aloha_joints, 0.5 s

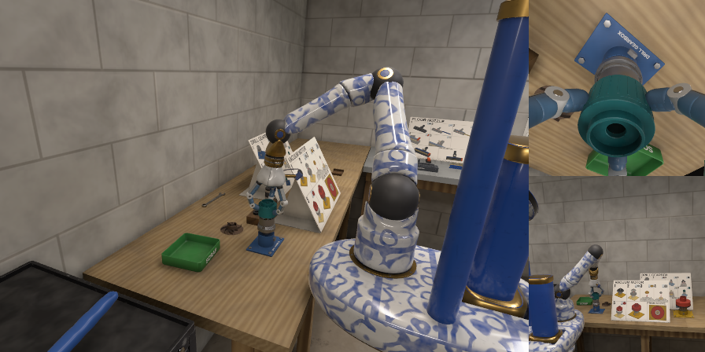R joints 82 42 82 126 -52 54 -70, 419 -100 993, 9 3 -100, -17 99 2, 52, tips 0 -35 140, 31 17 139, -28 17 136. Torso joints 582. Base. Camera 78 744 1416, 37 -87 -32, -92 -40 3
[1.435, 0.741, 1.434, 2.194, -0.907, 0.942, -1.219, 0.37, 0.000, -0.035, 0.140, 0.031, 0.017, 0.139, -0.028, 0.017, 0.136, 0.582, 0.000, 0.000, 0.000]

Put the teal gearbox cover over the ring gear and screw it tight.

[1.412, 0.732, 1.406, 2.209, -0.939, 0.914, -1.189, 0.26, 0.000, -0.016, 0.132, 0.009, 0.003, 0.129, -0.009, 0.006, 0.128, 0.582, 0.000, 0.000, 0.000]
